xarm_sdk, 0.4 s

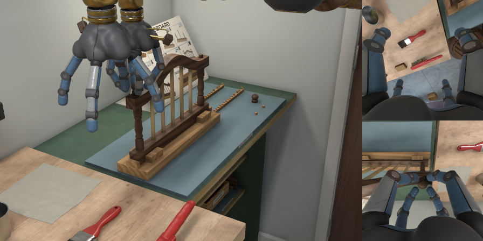R 765 121 285, 0 0 -100, 91 42 0, 39, tips 0 -29 178, 29 0 179, 1 30 178, -29 0 179. L 746 382 350, 0 0 -100, 0 -100 0, 195, tips 0 110 179, 110 0 179, 0 -110 179, -110 0 179. Base. Camera 399 1294 777, 18 -88 -44, -98 -20 -1
right.set_servo_cartesian([765.4, 121.1, 284.6, -179.9, -0.1, 114.6])
right.set_gripper_position(169)
right.move_thumb(0.0, -28.8, 178.2)
right.move_index(29.2, -0.5, 178.6)
right.move_middle(0.7, 29.6, 178.4)
right.move_ring(-29.3, 0.4, 178.6)
left.set_servo_cartesian([746.1, 382.0, 349.5, 179.9, 0.1, 0.0])
left.set_gripper_position(850)
left.move_thumb(0.0, 109.7, 178.8)
left.move_index(109.8, 0.0, 178.8)
left.move_middle(0.0, -109.8, 178.8)
left.move_ring(-109.8, 0.0, 178.8)
base.move(0.0, 0.0, 0.0)

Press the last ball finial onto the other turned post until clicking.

right.set_servo_cartesian([765.1, 120.1, 291.6, -180.0, -0.1, 114.6])
right.set_gripper_position(182)
right.move_thumb(0.0, -30.8, 178.2)
right.move_index(31.2, -0.5, 178.8)
right.move_middle(-0.3, 30.6, 178.4)
right.move_ring(-31.4, 0.4, 178.8)
left.set_servo_cartesian([746.2, 382.0, 349.5, 180.0, 0.2, 0.0])
base.move(0.0, 0.1, 0.0)
